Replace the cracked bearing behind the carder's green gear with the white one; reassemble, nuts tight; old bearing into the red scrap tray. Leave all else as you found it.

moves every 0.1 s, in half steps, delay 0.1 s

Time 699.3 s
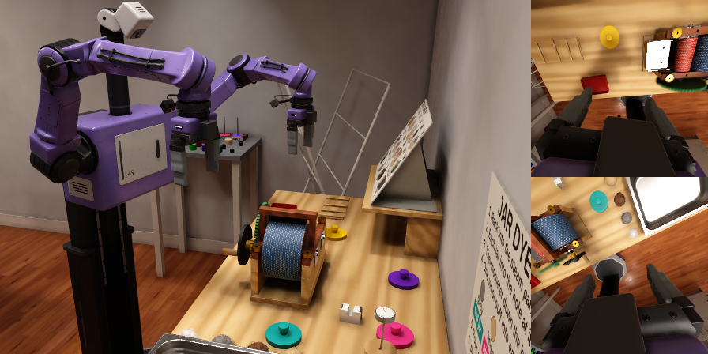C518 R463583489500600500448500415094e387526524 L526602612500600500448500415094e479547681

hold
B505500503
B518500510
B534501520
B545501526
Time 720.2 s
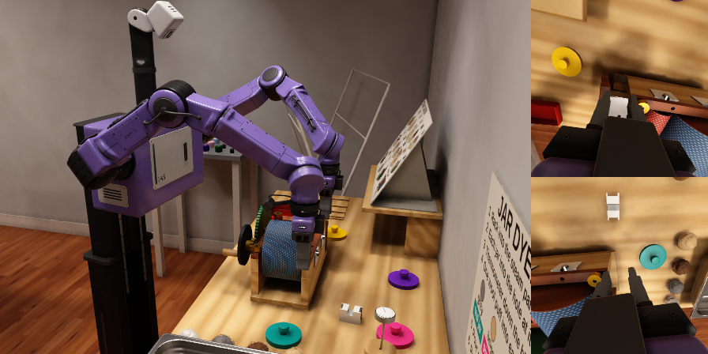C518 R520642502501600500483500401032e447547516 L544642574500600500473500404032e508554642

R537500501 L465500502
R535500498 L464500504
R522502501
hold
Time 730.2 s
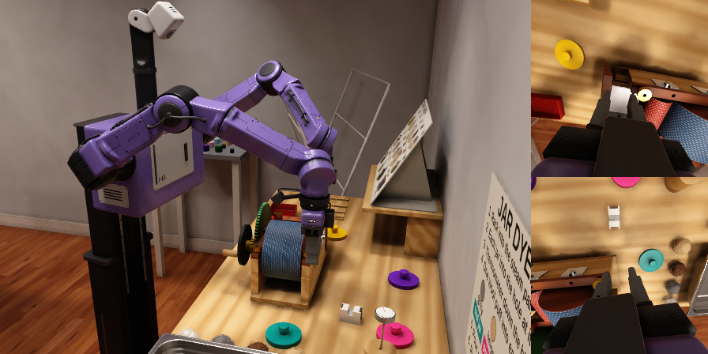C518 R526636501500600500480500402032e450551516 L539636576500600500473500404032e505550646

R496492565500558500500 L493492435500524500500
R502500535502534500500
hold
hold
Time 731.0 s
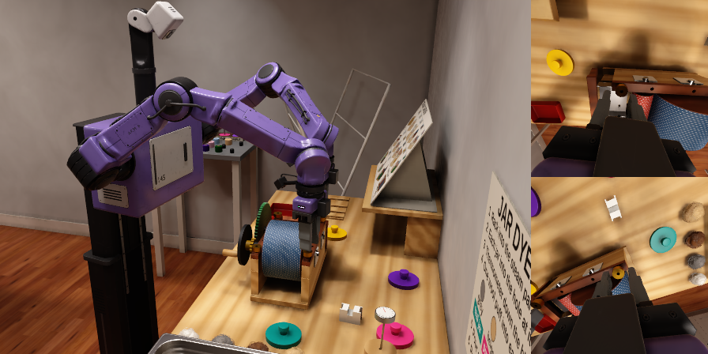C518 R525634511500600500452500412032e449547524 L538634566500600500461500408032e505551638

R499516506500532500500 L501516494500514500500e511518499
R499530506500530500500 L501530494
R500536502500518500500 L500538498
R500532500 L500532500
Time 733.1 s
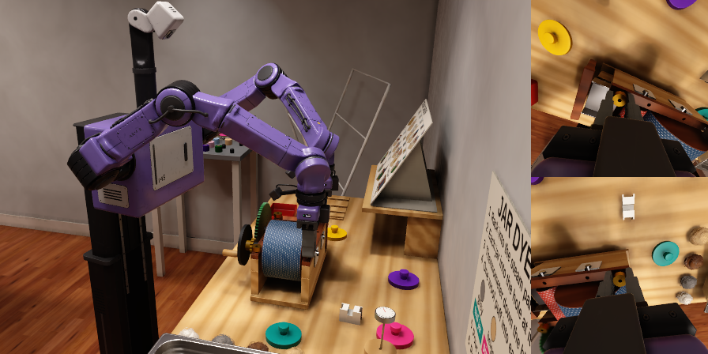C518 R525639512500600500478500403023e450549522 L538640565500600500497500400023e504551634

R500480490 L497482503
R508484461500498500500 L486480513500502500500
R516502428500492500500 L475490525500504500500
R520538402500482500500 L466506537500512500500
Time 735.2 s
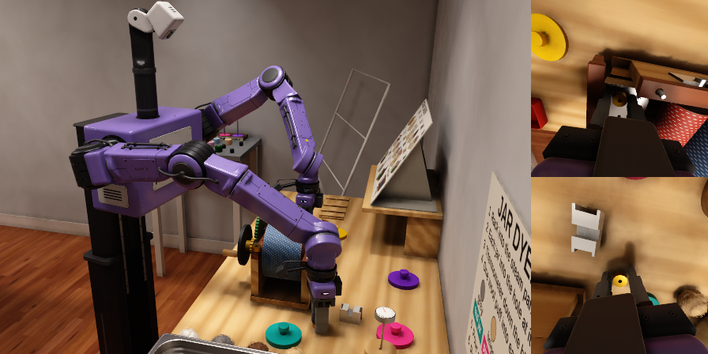C518 R530675487500600500508500400032e458581507 L529656576500600500474500404031e507554642

hold
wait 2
R500474500 L500492500
R500444500 L500486500
R496404501500502500500 L498476500500502500500
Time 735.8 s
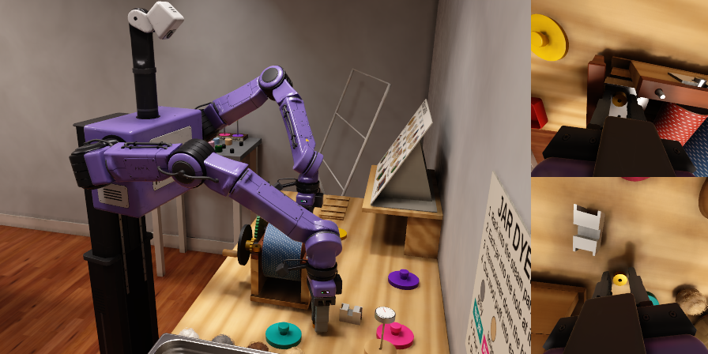C518 R530672487500600500508500400032e458580507 L529656576500600500474500404031e507554642

R486378505 L496468499
R471362507500506500500 L493460496500504500500e493488513
R454360511502510500500 L488454491500506500500
R436368517502514500500 L482454489500510500500
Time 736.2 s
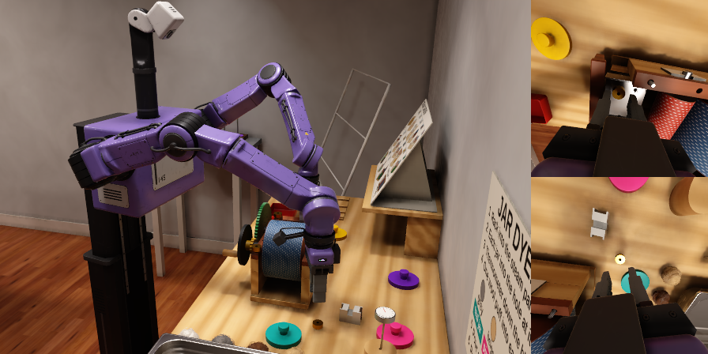C518 R528651488501600499506499400032e454565508 L529650576500600500472500404031e506551643

R420378524502518500500 L476454488500516500500
R406390530500522502500 L472456489500520500500
R397400534501526502500 L469458492500522500500
R393412542501530502500e399404533 L467462492500524500500
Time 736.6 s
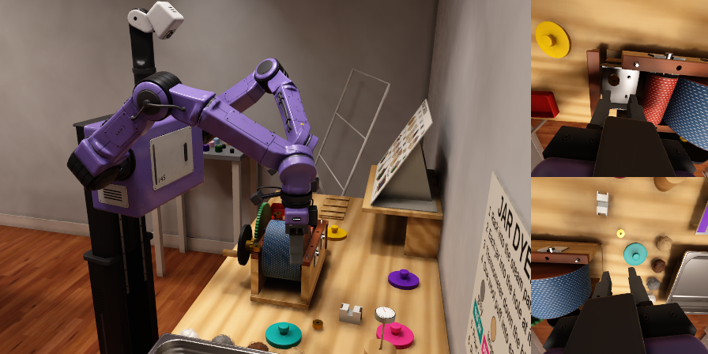C518 R514630492501600499495500400032e441543511 L525642574500600500463500407031e504548645

R390422547501532502500e394416538 L464466495500526500500
R387432557501530502500 L464468495500524500500
R391442566501528502500 L464472497500520500500
R411460577501524502500 L464476497500516502500
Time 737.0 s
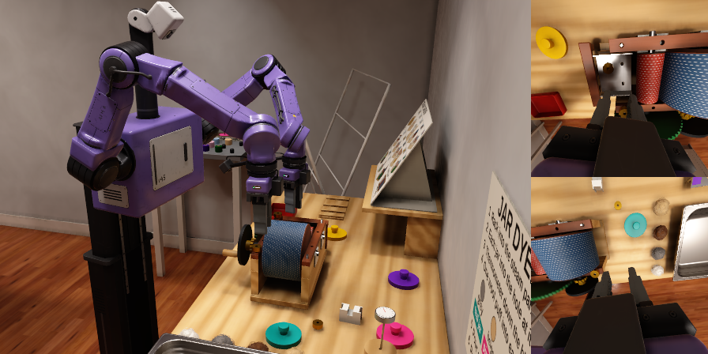C518 R495617501501600500477500403032e423527518 L518636573501600500449500414031e501545647

R440484584501520502500e445472548 L463482499500512502500e496494509
R484526583501516502500e495492536 L469490501502508500500
R520564571501514502500e541510527 L473498502500506500500
R535594550501510502500 L482506500
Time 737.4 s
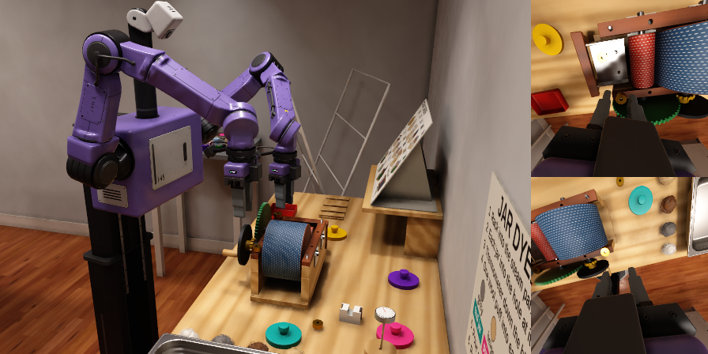C518 R486615515501600500465500406032e412521527 L512632573500600500443500418031e500544648

R534604531502506500500 L485512501
R521588515500504500500 L492512500
R511564507 L494510501502502500500
R503534503 L496506499
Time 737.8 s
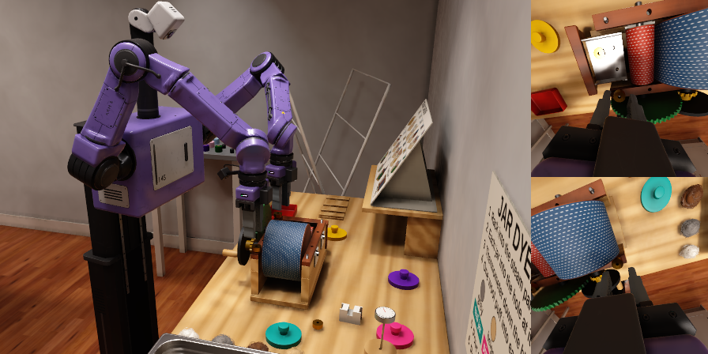C518 R491632521500600500462500408032e424526529 L510634573500600500443500418031e500543648

R500516500500500498500
R500504500
hold
hold
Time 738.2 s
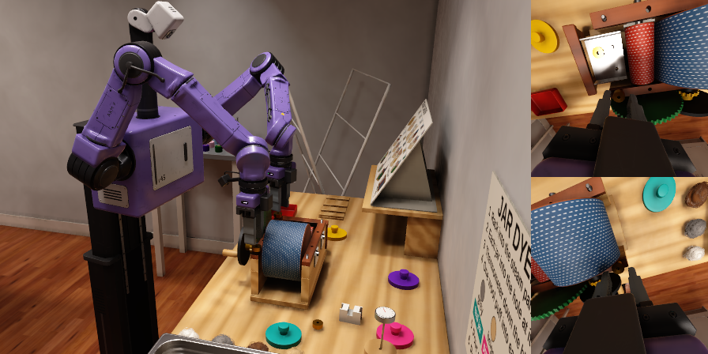C518 R491635521501600500461500408032e427527529 L509635573500600500442500419031e500544648

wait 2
R500516502 L500518500
R499534504500502502500 L500534500498498500500
R499540504 L500540500
R501532502 L500532500
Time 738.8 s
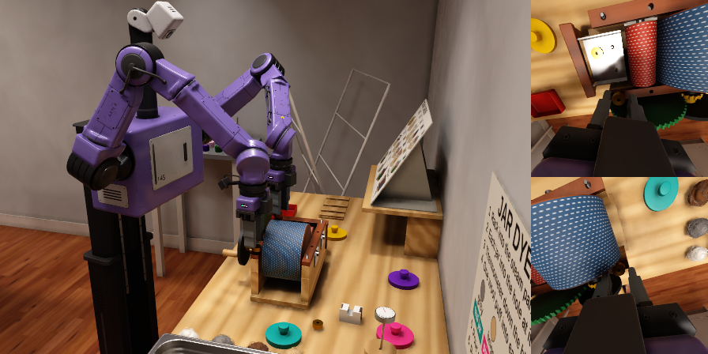C518 R491638521500600500461500408032e428528529 L509638573500600500442500418031e501544647

R502518500 L500520500
R500508500500500500468 L498510500500500500468
hold
L500500502
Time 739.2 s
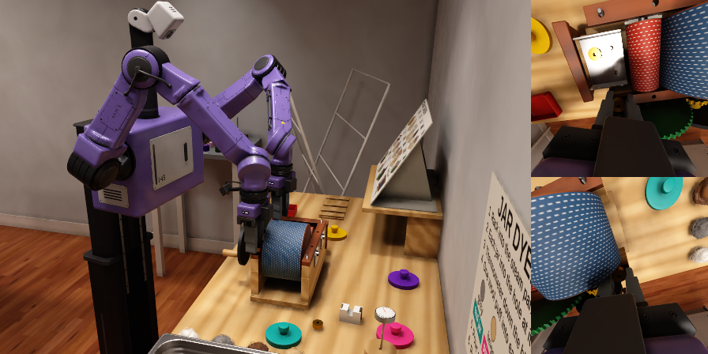C518 R492642521500600500461499408024e431529529 L510642573500600500442500418022e502545646

hold
R500500500500494498500 L500500502500494500500
R499500498500462498500 L499500504500462500500e491490496
R499500496500424500500 L501500506500424500500
R499500494500396500500 L500500508500396500500e470466480
R499500494500394500500 L500500508500394500500
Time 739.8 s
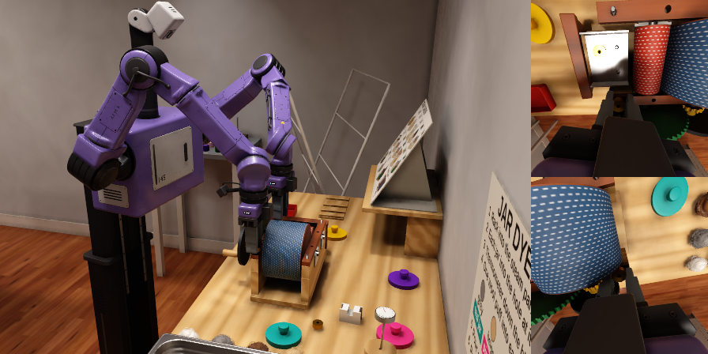C518 R491642521500600500479500402024e430530526 L510642573500600499459500409022e500544645

R499500496502424500500 L499500506500424500500
R500500498502462500510 L499500504500460500510
R500500498500488500508
R500500500
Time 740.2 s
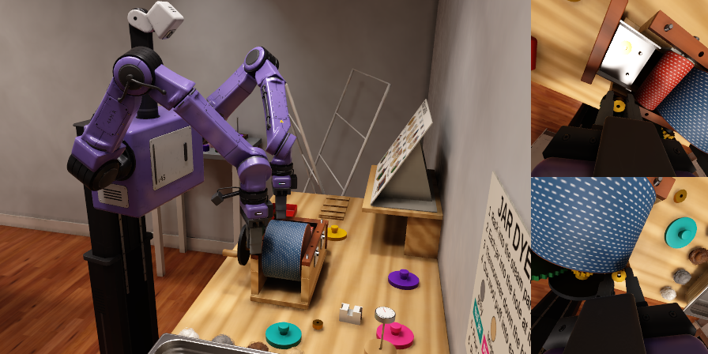C518 R491642520500600500528500404029e429531518 L510642574500600500507500400028e495539641

hold
R500494502 L500494500
R498468500 L500466500
R497442495502506500500 L501440502500506500500
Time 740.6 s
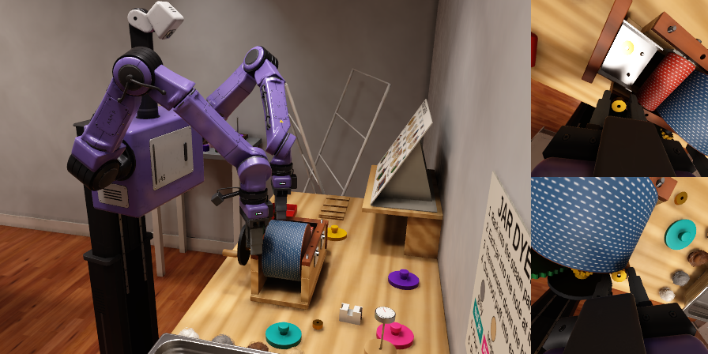C518 R492642520500600500529500404032e429530518 L510642574500600500508500400032e495538641

R495448478500524500500 L510446517500536500500e503502548
R493472461500546500500 L520474534500568500500e524526562
R493496447500560500500 L530498545500592500500e539544569
R493512445500566500500 L537514544502598500500e538550563
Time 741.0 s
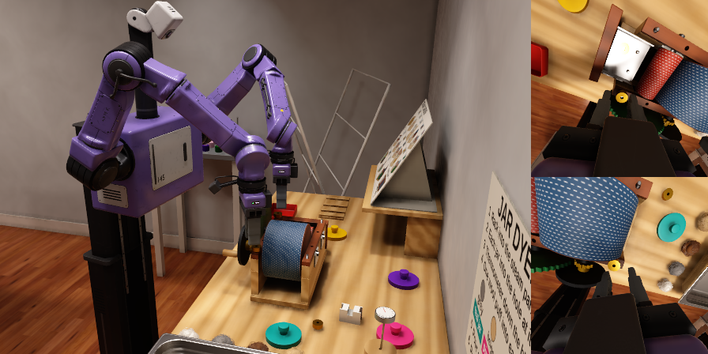C518 R490634517500600500517500401032e424528518 L511633576500600499490499401032e495538649

R485534461500560500500 L535536523502590500500e541554533
R475554484500550500500 L529554499502576500500e543556500
R482546508500532500500 L511546480500548498500
R502526519 L489526479
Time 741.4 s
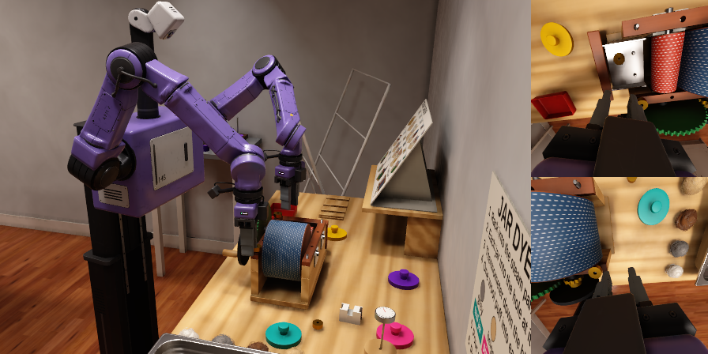C518 R488638510500600500480500402032e426528520 L517639581500600500439500421032e502548656

R536508511 L464506504
R556500497 L451500531
R548500487500500500500 L460500537500500502500
R524498487 L484500523
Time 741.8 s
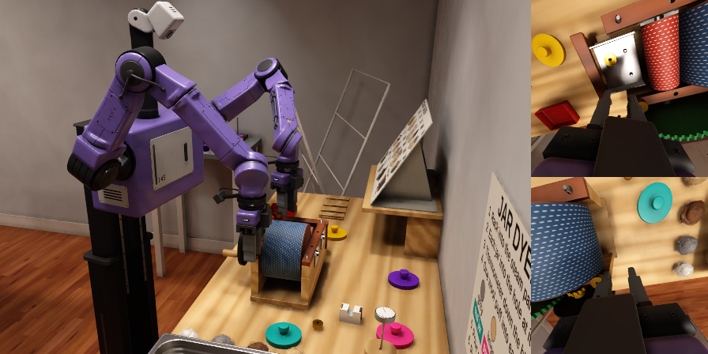C518 R493642511500600500474500403031e432532521 L513642582501600500432501427032e502547657

R478500497 L518500492e509512496
R444500509 L541498467e517516471
R449500516 L532500463
R480498516 L508500477
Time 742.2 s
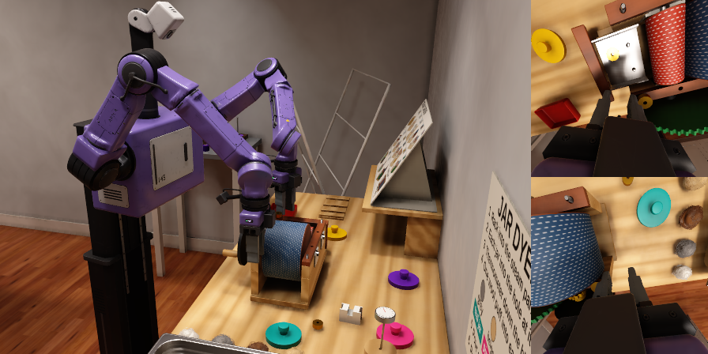C518 R490642511500600500474500404032e428529522 L516642581500600500431500427032e504549654

R524500504 L475500508
R555500493 L457500533
R551500486 L462500536
R524500487 L484500523
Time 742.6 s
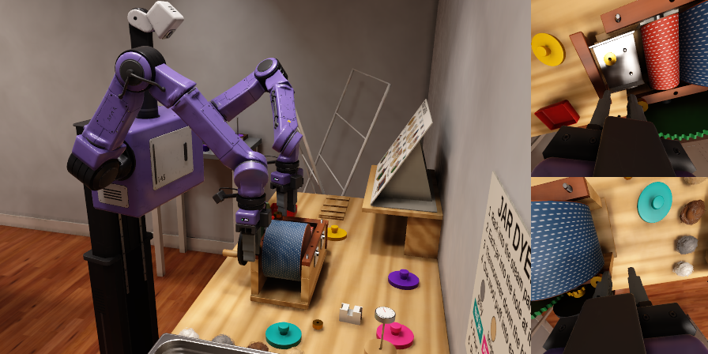C518 R492642511500600500474499403031e430530522 L514642581500600500432500427032e503548655

R478500499 L518500492
R446500509 L541500467e515516473
R451500517 L532500463
R478500515 L508500475
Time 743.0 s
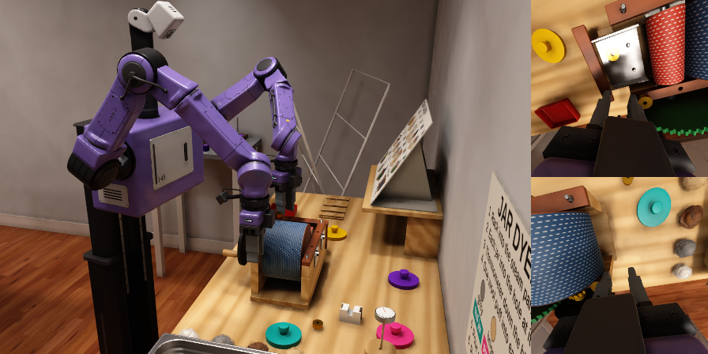C518 R491642511500600500474500403032e430530521 L515642582500600500431500427032e503548655

R515500506 L483498502
R537500499 L470500521
R534500496 L470500521
R519500498 L481500512
